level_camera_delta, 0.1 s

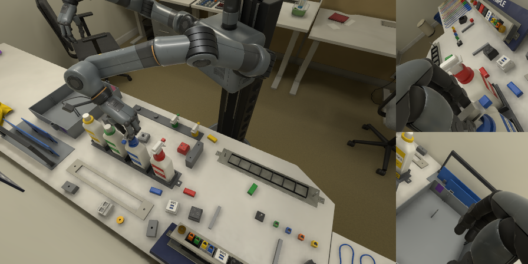R -587 474 943, 1 100 0, -40 1 -92, 37, tips 16 20 124, 26 73 125, 6 74 125, -13 40 67. L -250 547 416, -1 100 1, -92 -1 38, 14, tips 17 -30 124, 25 -63 125, 6 -59 124, -13 -40 67. Base. Camera 794, 0 79 61, 100 0 0

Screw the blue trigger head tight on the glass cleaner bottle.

R500500500500500500501t500499500i500500500r500500500 L501500500500537500486t501492498i500505499m500500499r500500498 B500500500
